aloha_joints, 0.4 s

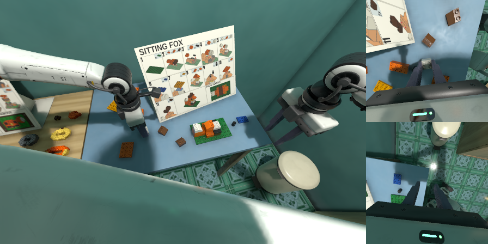R joints 67 55 -68 112 -101 97 -63, 420 -255 88, 0 0 -100, -89 -45 0, 47. L joints 96 54 -116 122 -98 71 13, 369 228 34, 0 0 -100, -83 -56 0, 30. Torso joints 317. Head 12 57. Camera 138 15 512, 53 11 -84, 21 -98 0
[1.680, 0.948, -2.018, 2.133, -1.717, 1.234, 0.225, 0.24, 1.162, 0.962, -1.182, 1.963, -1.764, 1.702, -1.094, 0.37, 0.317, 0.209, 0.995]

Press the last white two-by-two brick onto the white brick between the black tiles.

[1.746, 0.670, -1.901, 2.018, -1.540, 1.314, 0.306, 0.16, 1.159, 0.962, -1.183, 1.963, -1.768, 1.698, -1.095, 0.37, 0.319, 0.209, 0.995]
